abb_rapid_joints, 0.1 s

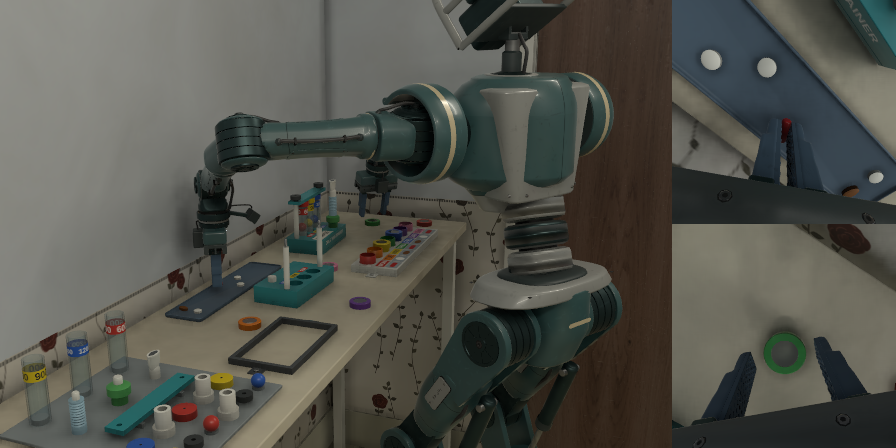R joints 86 13 -111 45 -88 62 48, 662 -158 39, 25 -6 -97, -22 -98 0, 56. L joints 97 75 -121 94 -90 66 -97, 415 456 30, 0 0 -100, -90 43 0, 7. Torso joints 384. Base. Camera -983 1131 557, 79 -56 -26, -58 -81 -1
T_ROB_R: MoveAbsJ [86.0,12.5,-111.1,45.0,-88.4,61.6,48.4], vmax, fine, tool0;
T_ROB_R: g_MoveTo 56.3;
T_ROB_L: MoveAbsJ [97.5,74.6,-121.3,93.8,-89.7,65.8,-97.1], vmax, fine, tool0;
T_ROB_L: g_MoveTo 7.5;
Set_torso [383.8];
Set_base [0.0,0.0,0.0];

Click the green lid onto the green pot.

T_ROB_R: MoveAbsJ [83.9,11.3,-111.2,42.5,-88.7,60.2,47.7], vmax, fine, tool0;
T_ROB_L: MoveAbsJ [100.1,74.1,-119.3,99.1,-90.5,70.2,-89.8], vmax, fine, tool0;
T_ROB_L: g_MoveTo 5.1;
Set_base [0.0,-0.3,0.0];
